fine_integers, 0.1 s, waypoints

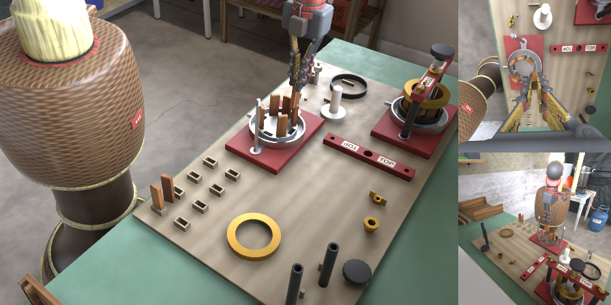R 596 64 974, -1 -1 -100, 94 -35 -1, 8. Camera 663 -780 1530, -19 70 -69, 96 26 0
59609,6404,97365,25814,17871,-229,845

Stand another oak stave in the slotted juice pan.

59792,6757,91816,25639,18135,-87,0
